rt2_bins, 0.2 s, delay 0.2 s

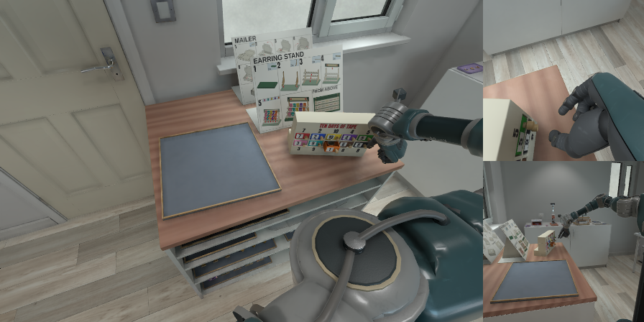R 83 -754 917, 40 -39 -83, -90 -35 -27, 13, tips 15 27 125, 16 66 126, 6 43 74, -10 40 66, -21 40 60. Base. Head -50 48. Camera 100 -67 1426, 43 -51 -74, -77 -64 0

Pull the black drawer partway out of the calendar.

0 134 124 122 109 139 144 222 128 128 128 128 128 128 128 128 128 128 128 128 128 128 128 128 128 128 128 128
